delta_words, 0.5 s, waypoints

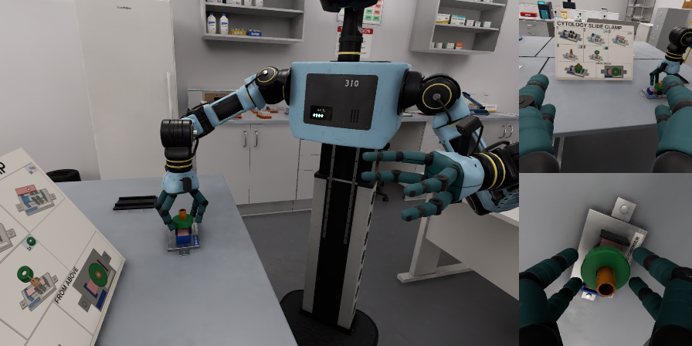R -187 357 670, 0 100 0, 81 0 58, 54, tips 18 -35 131, 19 35 131, -19 35 131, -19 -35 131. L 203 152 421, -99 12 -8, -9 -7 99, 112, tips 19 66 131, 19 -66 131, -19 -66 131, -19 66 131. Base. Camera 1256, 1 32 95, 100 -3 0

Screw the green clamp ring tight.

R right 0 ccw 72 open 1t500499501i500500500m500500500r500500499 L right 0 B500500500
